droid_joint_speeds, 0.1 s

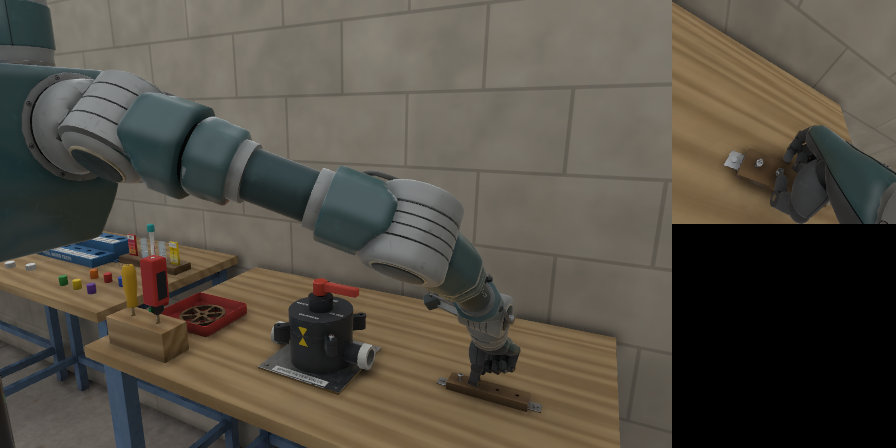R joints 46 64 -80 62 94 -18 1, 550 -478 26, 1 11 -99, 99 -13 -1, 9, tips 17 30 107, 18 65 108, 7 43 74, -10 40 66, -21 39 59. Torso joints 841. Base. Camera -272 -641 538, 84 49 -24, 50 -86 -1

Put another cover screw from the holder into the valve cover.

[-0.04, -0.04, 0.03, -0.06, 0.06, 0.02, -0.08, 0.90, 0.000, 0.000, 0.000, 0.000, 0.000, 0.000, 0.000, 0.000, 0.000, 0.000, 0.000, 0.000, 0.000, 0.000, 0.000, 0.000, 0.000, 0.000, 0.00]
